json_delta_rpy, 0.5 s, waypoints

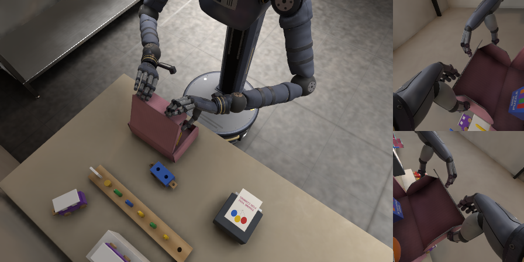R 580 -7 178, 91 26 -33, 10 63 77, 69, tips 15 6 125, 20 90 125, 4 89 125, -12 87 122, -28 88 109. L 576 145 179, 92 -21 -33, -13 63 -76, 69, tips 16 -5 124, 21 -89 125, 4 -89 125, -12 -89 122, -27 -90 109. Base. Camera 863 446 898, -37 -27 -89, -61 79 1

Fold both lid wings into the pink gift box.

{"right": {"position": {"x": -33.2, "y": -0.4, "z": -36.9}, "rotation": {"roll": -2.0, "pitch": -8.5, "yaw": 9.3}, "grip": 0.52, "thumb": {"thumb_x": 1.5, "thumb_y": 6.6, "thumb_z": -0.1}, "index": {"index_x": 0.3, "index_y": -5.2, "index_z": 0.0}, "middle": {"middle_x": 0.0, "middle_y": -2.3, "middle_z": 0.0}, "ring": {"ring_x": 0.0, "ring_y": -4.9, "ring_z": 0.0}, "little": {"little_x": 0.0, "little_y": -3.9, "little_z": 0.2}}, "left": {"position": {"x": -33.8, "y": 3.3, "z": -37.9}, "rotation": {"roll": 2.2, "pitch": -8.5, "yaw": -8.9}, "grip": 0.58, "thumb": {"thumb_x": 0.8, "thumb_y": -2.3, "thumb_z": 0.0}, "index": {"index_x": 0.3, "index_y": 0.6, "index_z": 0.5}, "middle": {"middle_x": 0.1, "middle_y": 0.5, "middle_z": 0.0}, "ring": {"ring_x": 0.1, "ring_y": 0.7, "ring_z": 0.0}, "little": {"little_x": -0.4, "little_y": 0.2, "little_z": 0.3}}, "base": {"forward": 0.1, "left": 0.0, "turn_left": 0.0}}
